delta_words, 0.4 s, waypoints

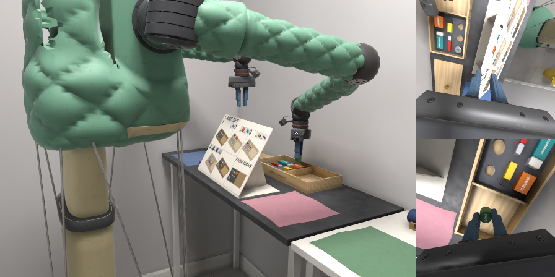R 384 415 1549, -1 100 1, 49 0 87, 25. L 146 203 1630, 0 100 0, -90 0 -44, 20. Base. Camera 537, 0 21 98, 100 1 0

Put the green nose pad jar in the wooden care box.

R left 58 down 29 away 66 ccw 10 close 24 L right 0 B500500500
